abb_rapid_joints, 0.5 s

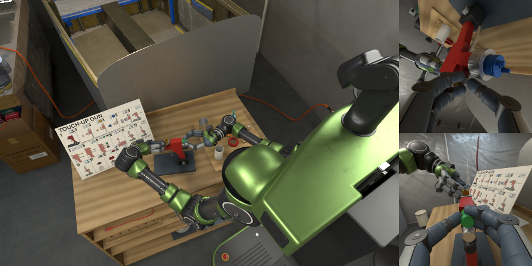R joints -16 15 73 90 -90 -1, 564 145 1079, 41 91 0, 91 -41 0, 5, tips 0 -12 143, 12 6 143, -12 15 145. L joints 26 18 93 47 -81 -149, 606 255 1092, 11 -88 -46, 89 29 -34, 1, tips 0 11 146, 12 -10 146, -12 -5 145. Torso joints 736. Base. Camera -84 457 2066, 52 -32 -79, -53 -85 -1
T_ROB_R: MoveAbsJ [-16.2,15.3,73.2,90.1,-89.8,-1.2], vmax, fine, tool0;
T_ROB_R: g_MoveTo 5.4;
T_ROB_R: Set_thumb [0.0,-12.1,142.7];
T_ROB_R: Set_index [11.5,6.2,143.0];
T_ROB_R: Set_middle [-11.5,14.7,144.7];
T_ROB_L: MoveAbsJ [25.7,18.0,92.8,47.2,-81.1,-149.1], vmax, fine, tool0;
T_ROB_L: g_MoveTo 1.2;
T_ROB_L: Set_thumb [0.0,10.6,145.5];
T_ROB_L: Set_index [11.5,-9.9,146.4];
T_ROB_L: Set_middle [-11.5,-5.5,145.0];
Set_torso [736.0];
Set_base [0.0,0.0,0.0];

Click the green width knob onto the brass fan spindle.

T_ROB_R: MoveAbsJ [-16.9,16.7,71.1,90.2,-89.2,-2.1], vmax, fine, tool0;
T_ROB_R: g_MoveTo 0.0;
T_ROB_R: Set_thumb [0.0,11.4,130.3];
T_ROB_R: Set_index [11.5,-7.9,136.1];
T_ROB_R: Set_middle [-11.5,-6.8,137.2];
T_ROB_L: MoveAbsJ [25.1,17.8,92.9,47.3,-81.0,-149.0], vmax, fine, tool0;
T_ROB_L: g_MoveTo 23.0;
T_ROB_L: Set_thumb [0.0,14.6,145.5];
T_ROB_L: Set_index [11.5,-13.9,146.4];
T_ROB_L: Set_middle [-11.5,-43.1,151.4];
